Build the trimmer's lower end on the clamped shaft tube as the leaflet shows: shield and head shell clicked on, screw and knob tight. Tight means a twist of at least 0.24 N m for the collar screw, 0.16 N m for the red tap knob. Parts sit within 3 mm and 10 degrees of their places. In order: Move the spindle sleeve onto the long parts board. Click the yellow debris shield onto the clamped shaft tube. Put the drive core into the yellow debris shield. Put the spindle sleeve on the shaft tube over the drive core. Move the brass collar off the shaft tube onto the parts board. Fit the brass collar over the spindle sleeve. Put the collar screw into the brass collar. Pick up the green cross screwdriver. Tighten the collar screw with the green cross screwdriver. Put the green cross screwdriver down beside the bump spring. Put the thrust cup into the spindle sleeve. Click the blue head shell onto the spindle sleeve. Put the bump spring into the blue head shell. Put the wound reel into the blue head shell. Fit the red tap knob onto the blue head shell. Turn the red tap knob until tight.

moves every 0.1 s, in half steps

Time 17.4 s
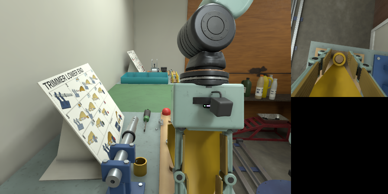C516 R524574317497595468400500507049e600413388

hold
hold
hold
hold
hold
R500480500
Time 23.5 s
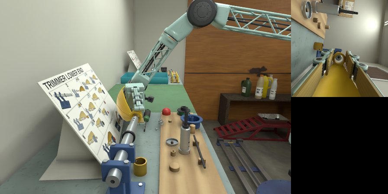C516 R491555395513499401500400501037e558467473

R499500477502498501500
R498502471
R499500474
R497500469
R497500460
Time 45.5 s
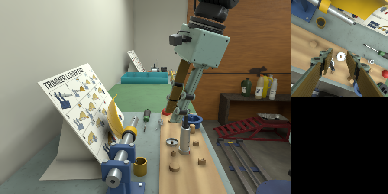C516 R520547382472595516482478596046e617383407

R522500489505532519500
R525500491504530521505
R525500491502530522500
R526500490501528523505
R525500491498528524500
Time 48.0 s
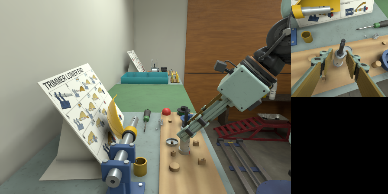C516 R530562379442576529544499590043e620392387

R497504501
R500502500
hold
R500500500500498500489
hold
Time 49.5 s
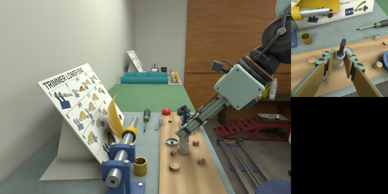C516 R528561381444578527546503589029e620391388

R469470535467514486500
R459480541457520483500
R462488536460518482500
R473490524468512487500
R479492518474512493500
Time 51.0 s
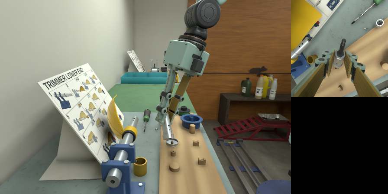C516 R514557395468594487573533560029e609383426

R491498509484506496500
R490496510482508495500
R486498513479510493500
R483498514475510491500
R480498519470512488500
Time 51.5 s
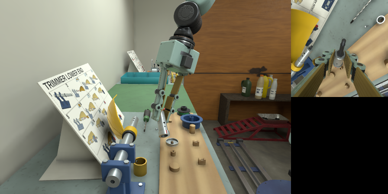C516 R510556398473592472580538546029e605385435

R473496524460518485500
R465494531451522482500
R459492537446524481500
R457494540446524481500
R454494541448524482500
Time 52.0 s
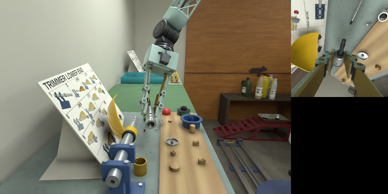C516 R500555407479577440593534511029e592395456

R452494537451522484500
R459494520463518488500
R468496505474514493500
R484500496
hold
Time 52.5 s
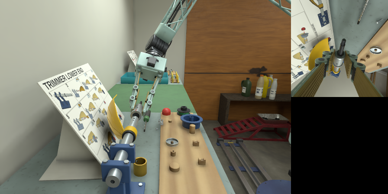C516 R491554410477562425596526493029e583408469

hold
hold
hold
R498500499
R499500490501498498500
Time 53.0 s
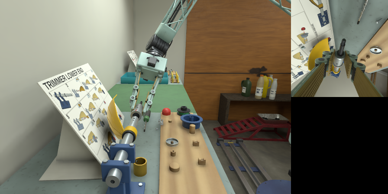C516 R491554410477563425596526493029e583408469

R497500480502498497500
R498500478
R498500478
R499498481
R497500480
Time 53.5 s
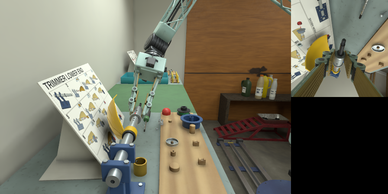C516 R491554404479564426597525493029e583408465

R498498476
R498498471
R498498462
R498498455
R497500457
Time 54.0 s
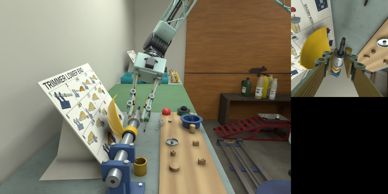C516 R490554394479564426597525493029e582408459

R497500464
R497500473
R498500483
R498500492
hold
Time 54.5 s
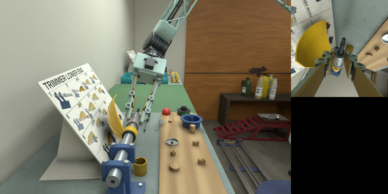C516 R490554389478564426597525493029e582409455

hold
R500500500
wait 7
R500500500500500500513
hold
hold
R499500497
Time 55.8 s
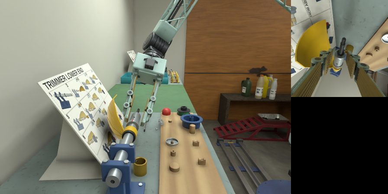C516 R490554389478564426597525493042e582409455

hold
R500500500
hold
hold
hold
R507484516506496506500
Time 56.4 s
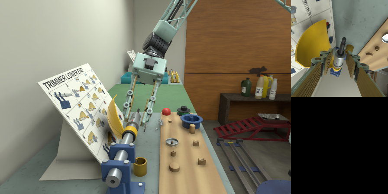C516 R490554389478564426597525493042e582409455

R514468528516492512500
R520456522529484518500
R523458504539476524500
R523464483543470529500
R521470471543468529505
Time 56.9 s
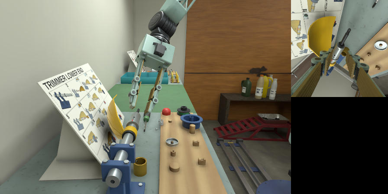C516 R495544392476576440588543519042e595393449

R517484461543466529500
R517488461543464529508
R516496463542464531500
R516504463541464530503
R516512463539462529500
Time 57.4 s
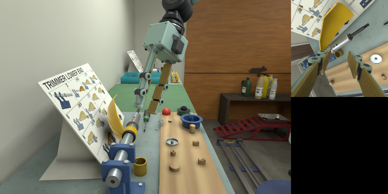C516 R499542382468587462560549563053e606384433

R515518465537462528503
R513524468537462528500
R514524471536460529503
R514530471534460529500
R513536473533458528504
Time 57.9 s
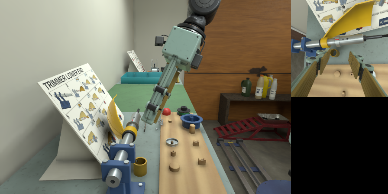C516 R503547374457587476522535591059e611384419

R512540470530458528500
R511544472528456527503
R503548470526456528500
R497554469522458526500
R489552471517468519500
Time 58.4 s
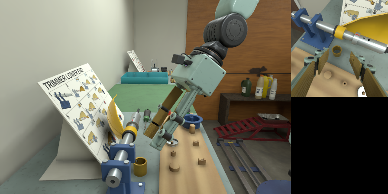C516 R504560365443579478471506596066e607392409

R483540481509480512500
R486522492503490506500
hold
hold
hold
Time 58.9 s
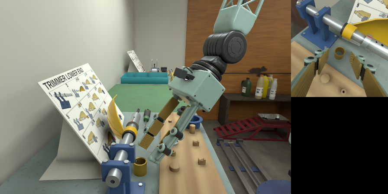C516 R502566362440577476462499592066e603397406

hold
hold
R499500502
hold
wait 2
R490512497
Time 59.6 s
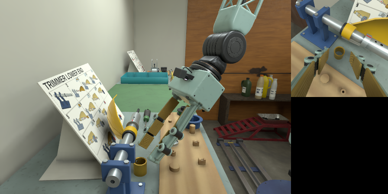C516 R502566362440577476462500593066e603397406

R483526493
R477536492
R475532491500500500493
R477528492
R483524493499500502485
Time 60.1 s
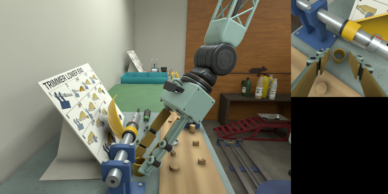C516 R495575360441577476462500593055e597405404

R490514494
R495508497
hold
hold
hold
R498500499500500500475
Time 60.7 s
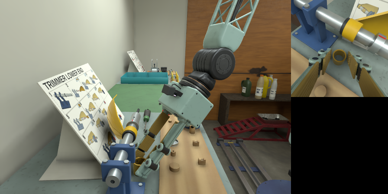C516 R494576359440576476462500593051e596407403

hold
hold
hold
hold
hold
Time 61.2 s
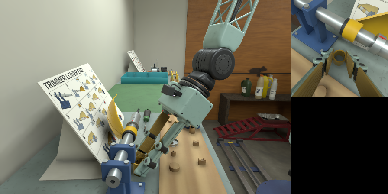C516 R494576359440576476462500593037e596408403

hold
hold
R512488507500504500500
R525476512500510500500
R535470515500518500500
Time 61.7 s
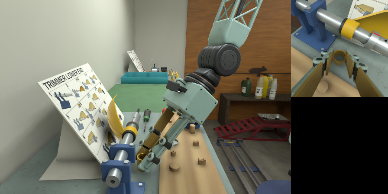C516 R498573361439576478467500594037e598405403

R537476516501526498500
R540482518503530499500
R539484520503532499500
R541488521503534499500
R541490521503536499500
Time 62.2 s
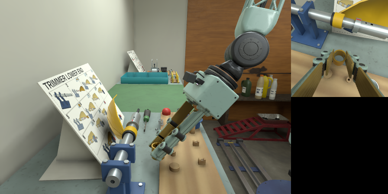C516 R508568366436576495494501600037e607398397

R543492522503540499500
R545494523503542499500
R549494523503544499500
R556496527503550499500
R566502533504554497500
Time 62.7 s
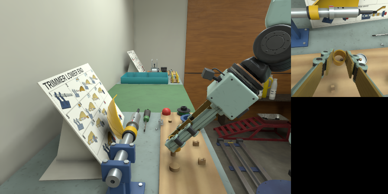C516 R522566373439577522535502594037e615396387

R564516529504548497500
R547532522503538499500
R527536513503524499500
R511530504
R503516499501502498500
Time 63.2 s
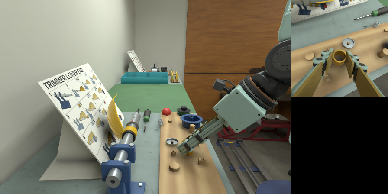C516 R531574378447576537556500583037e616402379

R500506500
hold
hold
R500500500500500500513
hold
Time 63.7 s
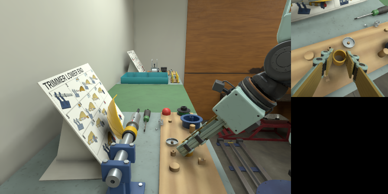C516 R531574378447576537557499582040e615403378

hold
hold
hold
hold
R510486494499494497500
R519472487498486492500
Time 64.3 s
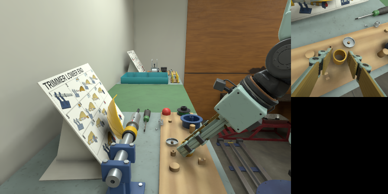C516 R532572377447577535554499584050e616401379

R519468490498472483500
R514476499499458474500
R511478509497450473500
R508478514494446474504
R505484516493444475500
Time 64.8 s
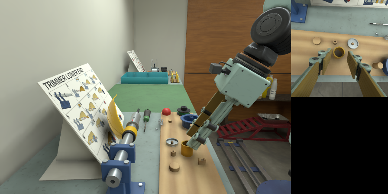C516 R535565377454588512512492599050e620387394

R504486518493446480506
R502488517490448485500
R501490519491448488503
R500492516491454492500
R502496513491464495500
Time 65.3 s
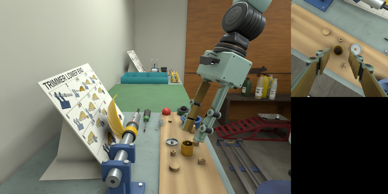C516 R536562382464592487466499594059e617380414

R502498513492468498500
R500496512491468500500
R499496513490466501500
R498496515488464505503
R500494516487460507505
